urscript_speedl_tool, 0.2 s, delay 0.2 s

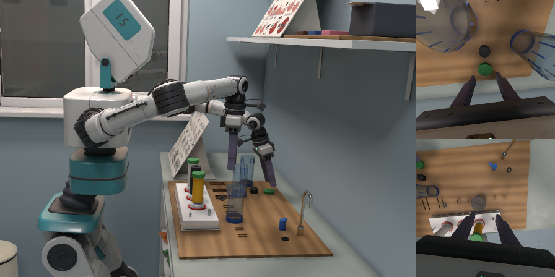R 97 398 1439, 0 100 0, -11 0 -99, 58. L 280 557 1769, 30 95 5, -18 0 98, 58. Base. Camera 619, 1 22 98, 100 -5 0

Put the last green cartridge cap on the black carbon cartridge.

speedl(in_tool([0.000, 0.000, 0.000, 0.00, 0.00, 0.00]), a=5) # right
rq_move(139) # right
speedl(in_tool([0.019, 0.002, 0.047, 0.00, 0.00, 0.00]), a=5) # left
rq_move(139) # left
set_base([0.000, 0.000, 0.00])
